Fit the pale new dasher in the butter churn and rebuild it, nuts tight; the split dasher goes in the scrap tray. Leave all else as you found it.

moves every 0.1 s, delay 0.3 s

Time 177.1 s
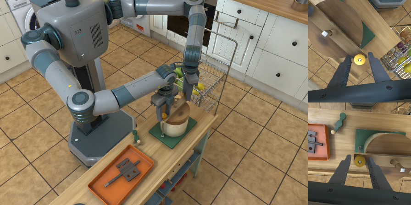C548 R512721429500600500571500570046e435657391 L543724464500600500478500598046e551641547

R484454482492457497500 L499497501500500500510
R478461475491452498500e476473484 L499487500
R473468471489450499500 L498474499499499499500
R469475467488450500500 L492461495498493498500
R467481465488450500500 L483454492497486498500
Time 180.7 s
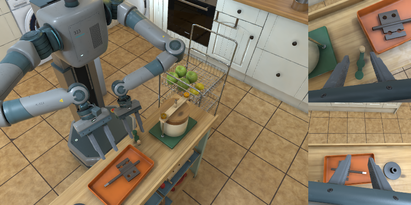C548 R457704367535584458423501437046e353645368 L478755424529587459418500443056e526676500

L498508502500503500500e500502501
L497518504500507500500e501507504
L497526504500508500500e500512505
L498529504499506500500e499517506
L498527502
L499524502
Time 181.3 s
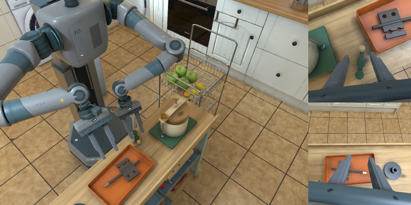C548 R457704367535584458423501437046e353645368 L478759424527587458416500446056e526678501

L499516501
hold
hold
L500500501500500500460
L500499501500500500460
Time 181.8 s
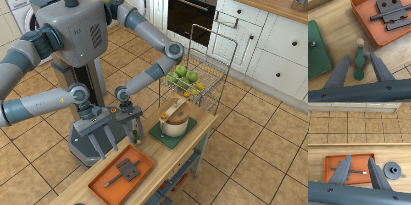C548 R457704367535584458423501437046e353645368 L478769425525586457414500450056e525683502

L500499501500500500465
hold
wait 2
L500486502500501500500
L500472502500502500500
L502453502501507500500e513463501
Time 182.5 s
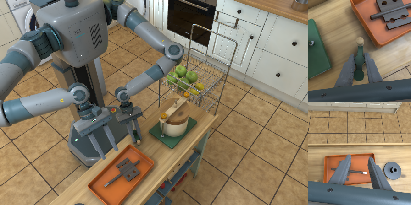C548 R457704367535584458423501437046e353645368 L478769425525586457414500450027e525684502

L505442504502512500500e519450506
L510434505503518501500e526437515
L516432509504522501500e529433525
L522433511503525501500e531433536
L528435513503526501500
